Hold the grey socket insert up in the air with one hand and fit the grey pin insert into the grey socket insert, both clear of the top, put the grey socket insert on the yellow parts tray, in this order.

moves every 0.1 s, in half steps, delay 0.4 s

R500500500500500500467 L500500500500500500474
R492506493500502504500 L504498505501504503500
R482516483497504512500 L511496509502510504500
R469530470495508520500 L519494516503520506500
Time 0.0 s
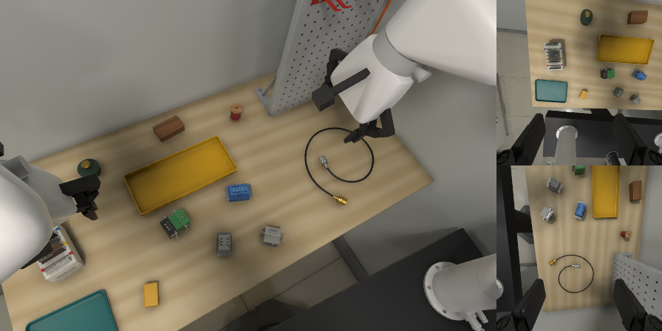C562 R551622340480598501454490588089e645553271 L447616283502599511582492556089e517560197

R461538463491510527500 L521494519504524509500
R453546454491512532500 L525494524506528510500
R447552448490514533500 L527492525507530511500
R440556444490516533500 L527492525509532512500
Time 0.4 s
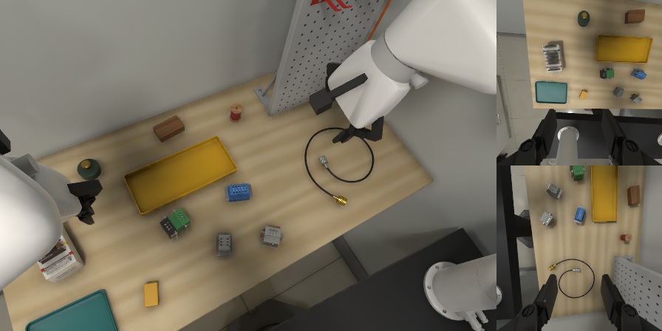C562 R548624337475597500456489589056e645553270 L449615284501599512585493552063e518560196

R438560440488516532500 L529492526510532511500
R438562440487516530500 L529490526511532509500
R438564440488516528500 L526490527511530509500
R440562441488518523500 L527492525511530509500
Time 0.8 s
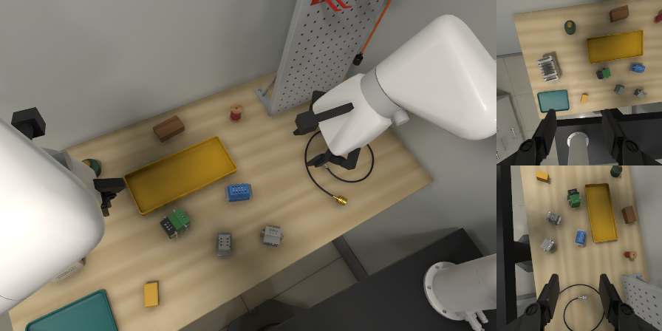C562 R539634328456590497466487593056e648554270 L453614289496599516594498534063e518561193

R443560443490518517500 L526492522512528507500
R444558446492516514500 L523494520515526506500
R448556446491514511500 L523492520515524506500e505508484
R450554447491514507500 L523494520512524507500
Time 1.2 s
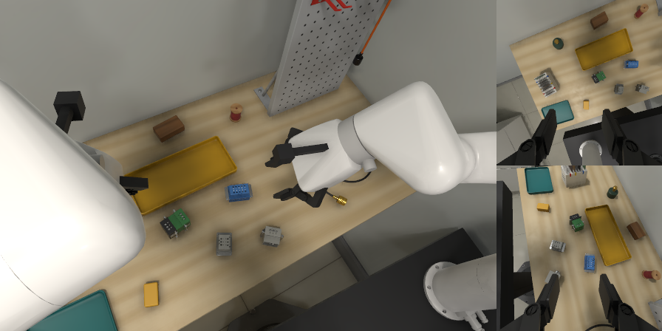C562 R526646316439579494479491597056e643553275 L459612294494597524599503513063e518562189

R455546455492514505500 L518494517510520506500
R462540459495512501500 L515496514510518503500
R470532468495510501500 L513496513508514502500
R477522477 L508496510505510503500
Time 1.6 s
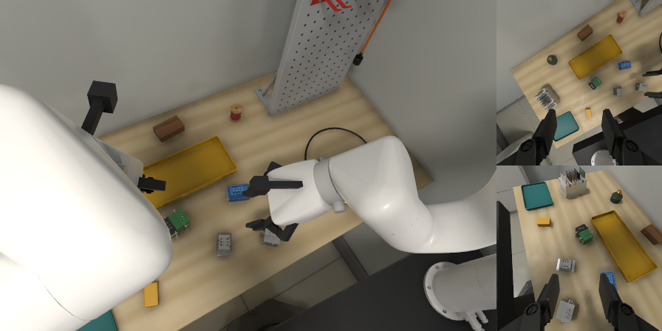C562 R516657305432573496490496599056e628553278 L464611299495594534600507495063e519563185

R488512488 L504498505
R497502498500502500500
hold
hold
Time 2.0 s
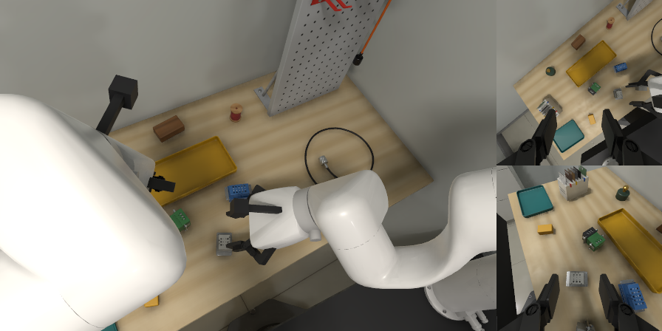C562 R508665298431572498497500600056e614555277 L467610302496592540598511484063e518563183

R495518501
R489534503
R487550502
R486544501
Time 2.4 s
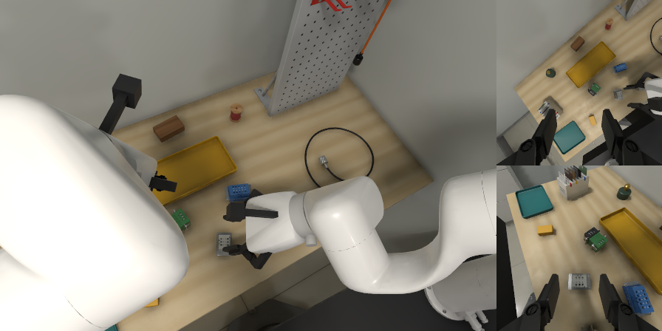C562 R507665297431572499498500600056e612556276 L467610302496591540598512483063e518563182

R488544500
R493538500
R497530501
R500522500499500502460
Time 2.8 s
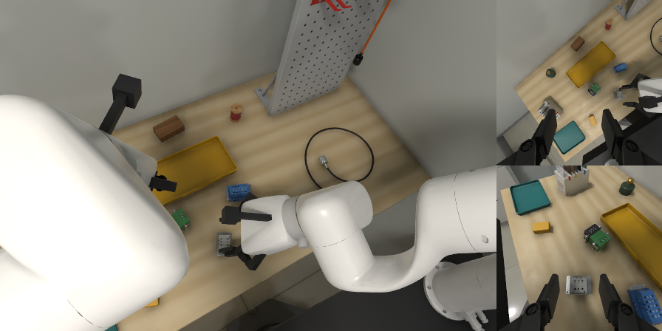C562 R505672297431572499499500600056e607558276 L467610302496591540598512483063e518563182

R500512500
R502508501500500500500
hold
hold
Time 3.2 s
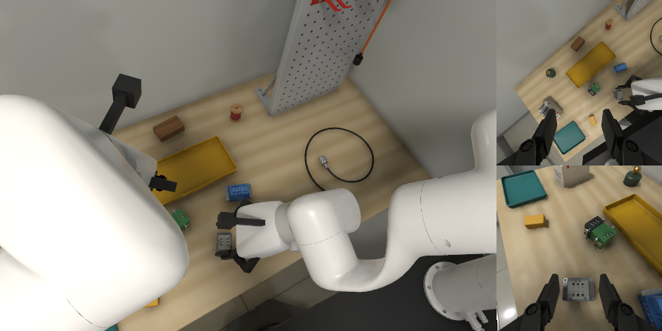C562 R504679297431572499499500600056e600561275 L467610302496591540598512483063e518563182

hold
hold
hold
R500480500 L503500502504504500500
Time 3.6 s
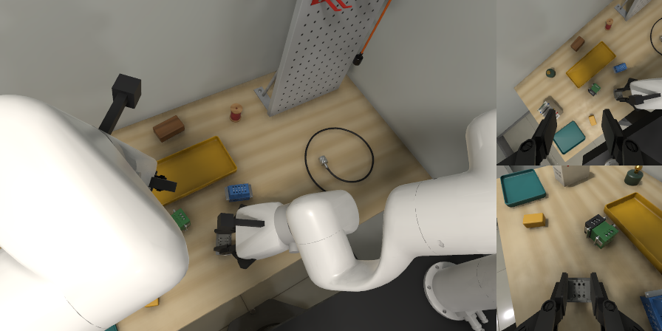C562 R504680297430572499499500600031e599562275 L467610302496591540598512483063e518563182

R500454500 L506498506506508501500
R497422505495504501500 L509498508506510501500
R499416509488508500500 L511496509505510503500
R498422520478516501500 L511498509507512504500
R497442521473520503500 L512496512510514503500
R496458526468524502500 L513498513511514504500
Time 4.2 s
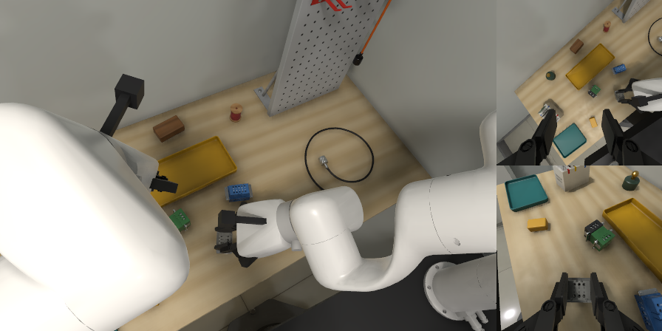C562 R504675297430572499499501600031e602560276 L468609303497590543597513480063e518564182

R495458527467524504500 L515494514511516504500
R496462526467524501500 L515494514511516504500
R496462526467524501500 L513496513511516504500
R496462526467524501500 L516496512511516504500
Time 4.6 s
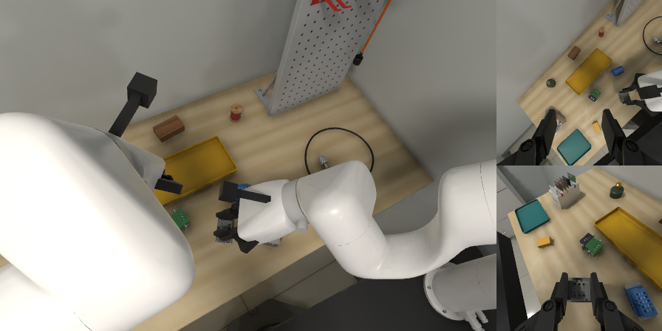C562 R504661301430571496510516598031e612556277 L470609305499588548595516472063e516564180

R497464528467524501500 L515494514513516505500
R496464526467524501500 L513496513511516504500
R496464526467524501500 L513496513513516505500
R495462527467524501500 L515494514513516505500
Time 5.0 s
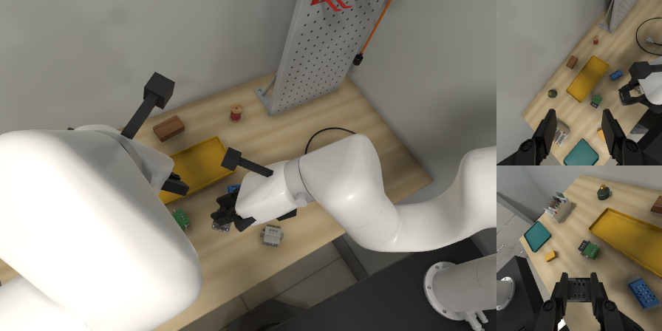C562 R503653306428569491526538589031e617555278 L473608307502584554590522463063e515564178

R496462526468522500500 L513496513513514505500
R496462526468524500500 L513496513512514503500
R496464526466524498500 L513496513512514503500
R496464526466522498500 L513496513513514505500
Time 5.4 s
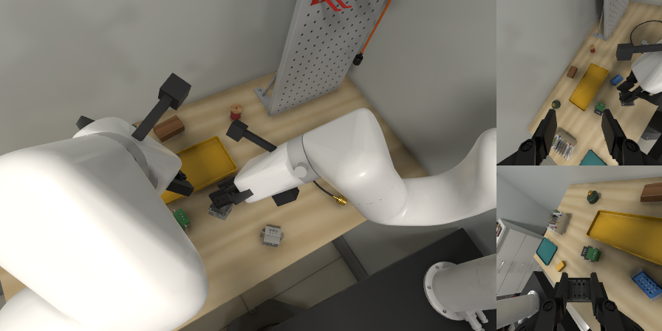C562 R502646311426566488539557573031e621554279 L476607310505579561585529456063e512564175

R499464530468522500500 L513496513513514505500
R495462527468524500500 L513496513513516505500
R495462525466524498500 L513494513513514505500e485496498
R495462527466524498500 L514496511513514505500e486498496
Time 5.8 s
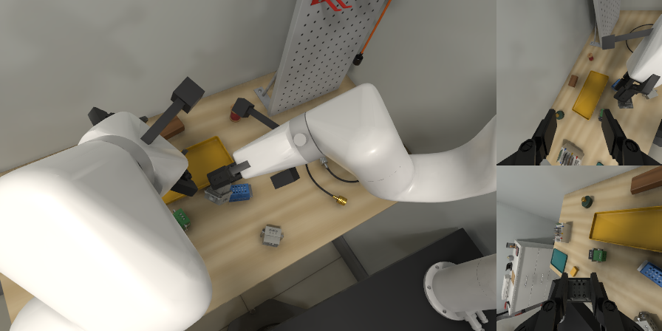C562 R501639316425564485550570550031e623553280 L479606313509574567579535450063e509563174

R497462528468524500500 L516494512515514506500
R496464523469522498500 L512496512513514505500
R496464526467522497500 L513496513513514505500
R499462530467524497500 L512494512513512505500
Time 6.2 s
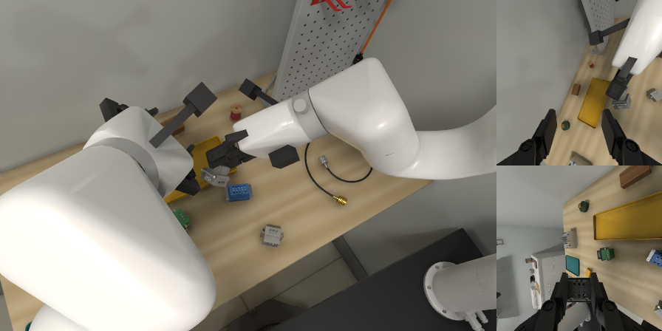C562 R500632322423561484557578524031e625553280 L481605315513568572572543446063e505563173

R496464526467524497500 L510496511511510504500
R496462526469524498500 L511496509511510504500
R497462528469524498500 L509498508511510504500
R498464527469524498500 L508498507510510503500
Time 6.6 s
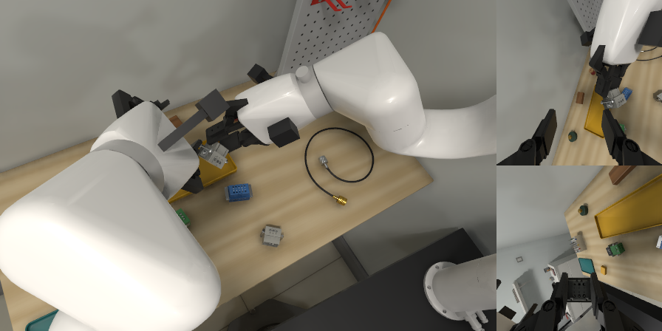C562 R500624327421559483560580496031e626553281 L484604318518562576565551443063e501562172

R497468521472522497500 L508498507507508504500
R495470520474518496500 L508498507507506504500
R498476520479516497500 L509498505508506502500
R499480518480514498500 L504498505506506501500
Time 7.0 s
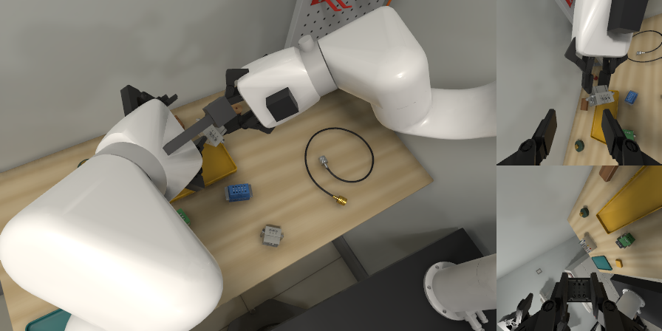C562 R499617333420557483559574469031e626553281 L486603319521557579559557443063e496561172

R498484511485512498500 L505498503505506503500
R498490508 L502498504503502502500
hold
L500500500
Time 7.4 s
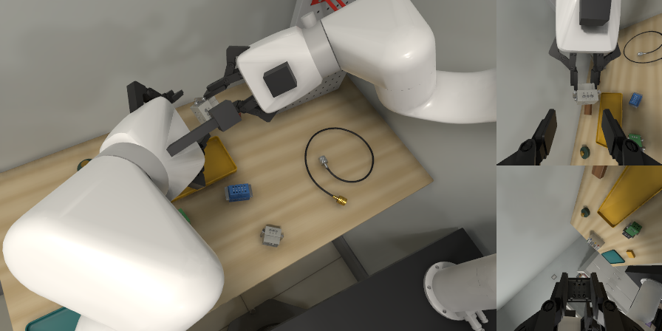C562 R498611337419556484556566449031e626553282 L487603321524553581555561443063e493560173

hold
hold
hold
L502510513
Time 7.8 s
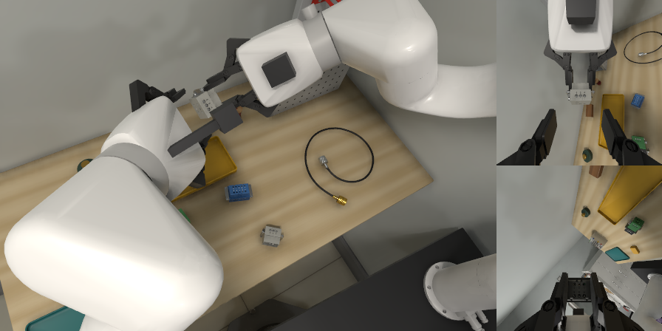C562 R498610338419556485554563444031e626553282 L488603321525552582554563444063e491560173

L506520525
L509526531
L509518528500498500500
L506514525
L506512517500500500463
